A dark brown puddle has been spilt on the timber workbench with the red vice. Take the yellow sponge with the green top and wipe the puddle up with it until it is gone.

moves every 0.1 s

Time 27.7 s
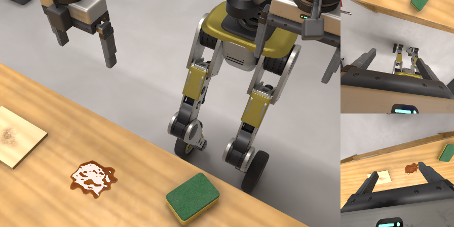C553 R457612370500600500585500447110e440569439 L550606353500600500415500553110e620555366

hold
R506503496501506499500
R514507489503515497500
R522511482505523496500
R526514478506528494500
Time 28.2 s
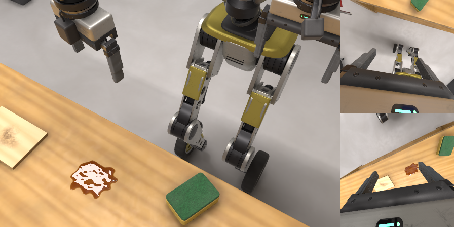C553 R464616364505600505568500427110e444570433 L550606353500600500415500553110e620555366

R529516476506530493500
R529516475505531493500
R529516475503531492500
R529516475502531492500e513508484
R529516474501531491500
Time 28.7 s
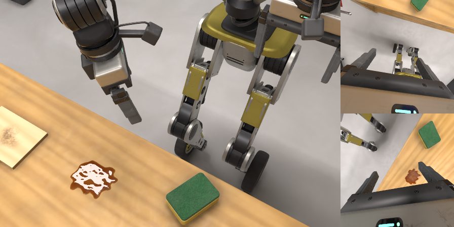C553 R480625350523597504516500401110e453575420 L550606353500600500415500553110e620555366

R529517473500532491500
R527518474500532491500
R526518473499531491500
R526519473497531492500
R525520473496531492500
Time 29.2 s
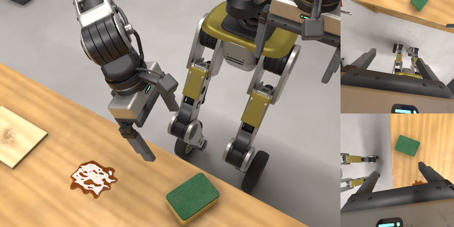C553 R495635336536592484458500409110e456581414 L550606353500600500415500553110e620555366

R523522474495531492500e504502496
R521524475494531493500
R516523479494528494500
R511520484495522496500
R505514490496514498500
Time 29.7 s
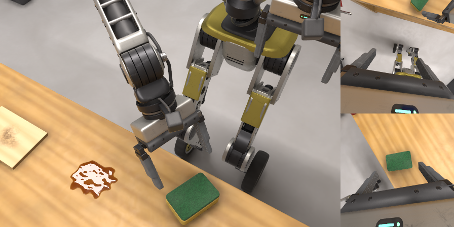C553 R504647324531585458420500440110e460581412 L550606353500600500415500553110e620555366

R502506496498506499500
hold
hold
R500502500
R503512496
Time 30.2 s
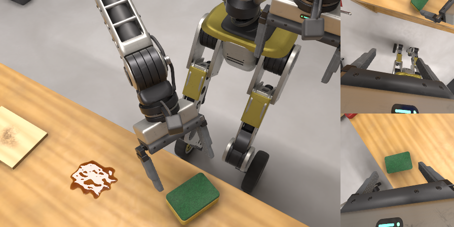C553 R504648323531585456418500443110e460581412 L550606353500600500415500553110e620555366

R505523491
R507530488
R507531489
R506526492
R504519494
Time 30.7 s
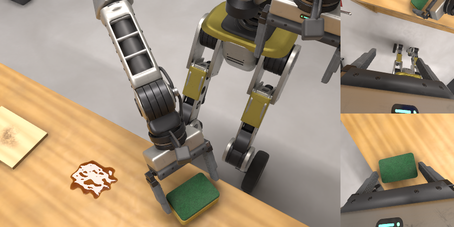C553 R507663318531585457418500443110e465592406 L550606353500600500415500553110e620555366

R501510496
hold
hold
R500499501500500500468
hold
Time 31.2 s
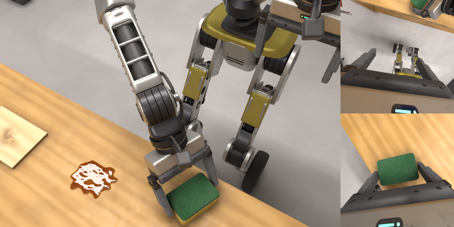C553 R508665318531585457418500442090e466594405 L550606353500600500415500553110e620555366

R500500500
hold
hold
hold
R494488499500501500500
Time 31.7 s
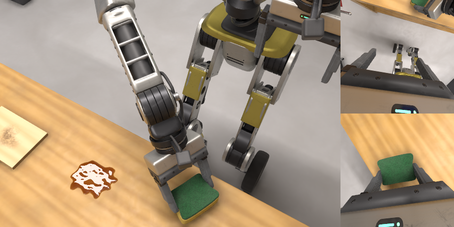C553 R507664318531585457418500443079e466594405 L550606353500600500415500553110e620555366

R487475499500502500500
R473471498500505500500
R462476497500508500500
R453485496500509500500
R448493496500509500500
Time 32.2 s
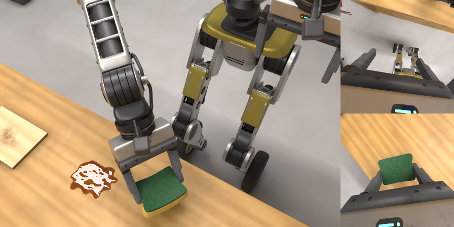C553 R488652316525585453412500453079e460588410 L550606353500600500415500553110e620555366

R447499496500510500500
R447501496500510500500e490504505
R447504496500510500500
R450509496500509500500
R458520497500508500500
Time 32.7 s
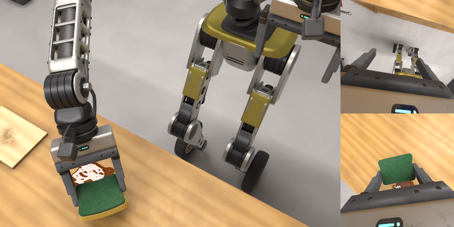C553 R460655314517585449405500470079e454593412 L550606353500600500415500553110e620555366

R468527497500506501500
R480526498500503501500
R491520499
R497511500
R499504500
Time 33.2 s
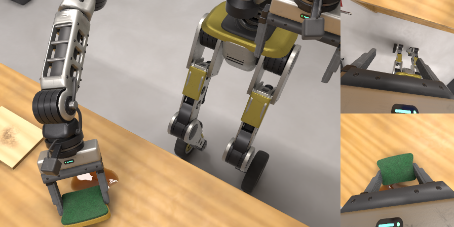C553 R453665313514585448404500474079e454602411 L550606353500600500415500553110e620555366

hold
hold
R497502510
R494502521
R492502529
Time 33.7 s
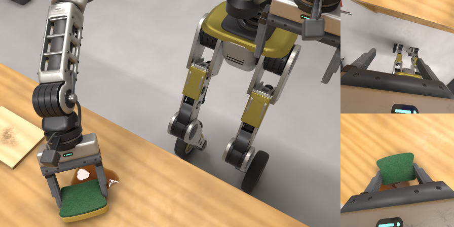C553 R451665319514584448404500474079e449599415 L550606353500600500415500553110e620555366

R492502532
R492502533
R492501533
R493501533
R496502532e483492526
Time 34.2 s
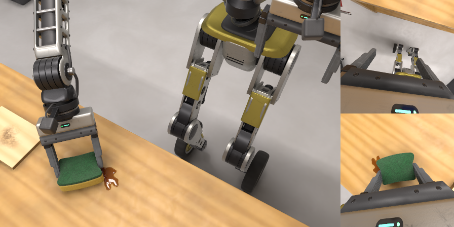C553 R447665336514584448404499474079e438590429 L550606353500600500415500553110e620555366

R506502528e486496522
R517502521e491497516
R526501510e498498504
R529501499e505498492
R524501486
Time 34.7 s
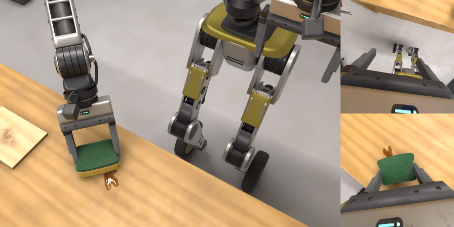C553 R457665341513585448404499474079e435588435 L550606353500600500415500553110e620554366

R516501475
R512501470
R510501469
R510501468
R510501468
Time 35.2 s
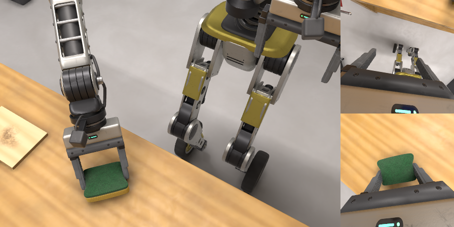C553 R462665325514585449404500474079e443594422 L550606353500600500415500553110e620554366

R510501469
R512498470
R520489476
R527480484
R528475490
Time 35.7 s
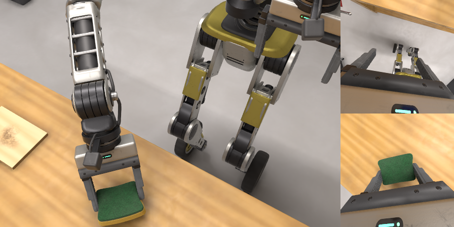C553 R472659313514585449404500473079e454597411 L550606353500600500415500553110e620554366

R523478493
R514487496
hold
hold
hold
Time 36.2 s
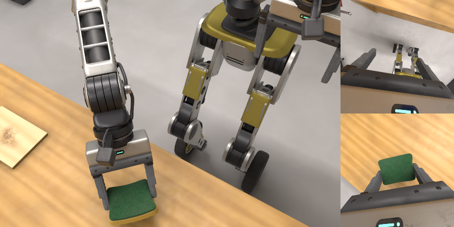C553 R477655312514585449404500474079e458593410 L550606353500600500415500553110e620554366

R512499502500496500500
R525498504500492500500
R535497506500488500500
R541498507500485500500
R543503508500484500500
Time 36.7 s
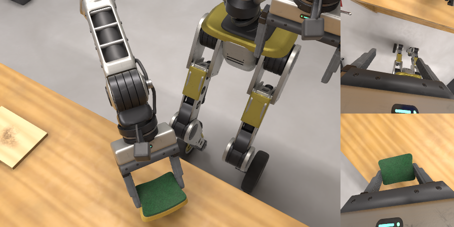C553 R494654315524585453411500455079e460593409 L550606353500600500415500553110e620554366

R542510508500485499500
R533517507500489499500
R523522505500494500500
R513521502500497500500
R506516501
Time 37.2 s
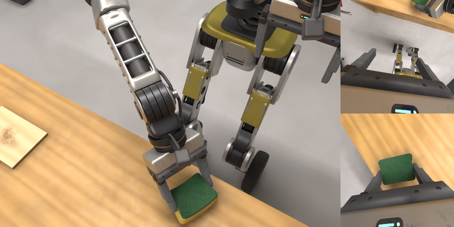C553 R507663317531585457418500442079e463598406 L550606353500600500415500553110e620554366

R502508501
R501503501
hold
hold
R500501500500500500531
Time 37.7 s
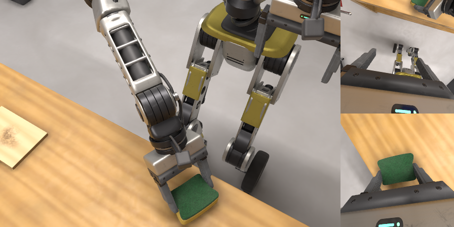C553 R507664317531585456418500442084e464599406 L550606353500600500415500553110e620554366

hold
hold
hold
R499493501
R498482504e497483503
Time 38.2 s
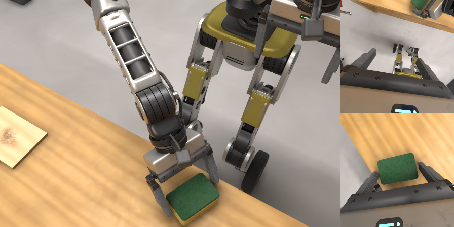C553 R507663318531585456418500442110e463599406 L550606353500600500415500553110e620554366

R496472509e492476507
R495467515
R494466520
R493468524
R494474524
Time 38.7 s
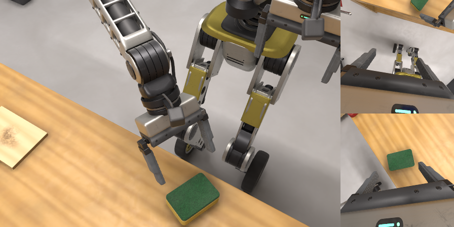C553 R504645328531584456418500443110e456584413 L550606353500600500415500553110e620555366

R495482521
R497489514
R499496506
hold
hold
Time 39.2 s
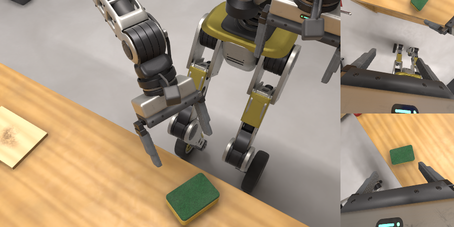C553 R503642333531585456418500443110e452579419 L550606353500600500415500553110e620555366

hold
R500500500
hold
hold
hold
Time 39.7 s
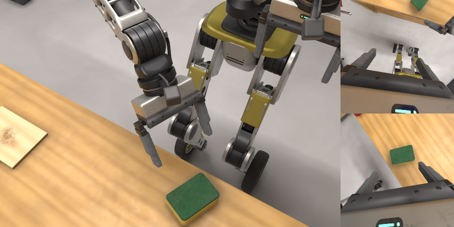C553 R503642333531585456418500442110e452579418 L550606353500600500415500553110e620555366

hold
hold
hold
hold
hold
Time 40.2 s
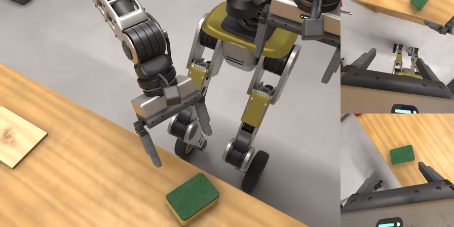C553 R503642333531585456418500442110e452579418 L550606353500600500415500553110e620555366

hold
hold
hold
hold
hold
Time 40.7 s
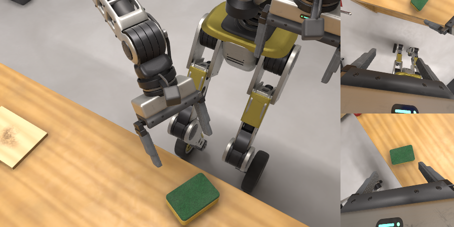C553 R503642333531585456418500442110e452579418 L550606353500600500415500553110e620555366

done
